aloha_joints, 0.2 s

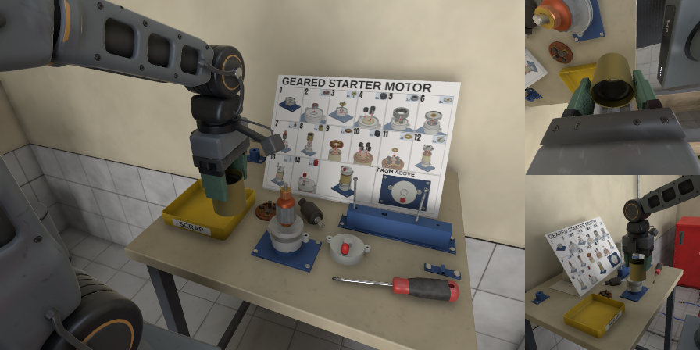R joints 11 -12 124 0 67 -97, 351 -57 181, 0 0 -100, -100 7 0, 60. Torso joints 408. Base. Camera -63 -289 471, 80 32 -51, 34 -94 -6
[0.195, -0.205, 2.173, 0.004, 1.175, -1.693, 0.64, 0.408, 0.000, 0.000, 0.000]

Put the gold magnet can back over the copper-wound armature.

[0.248, -0.188, 2.031, 0.004, 1.300, -1.746, 0.53, 0.408, 0.000, 0.000, 0.000]
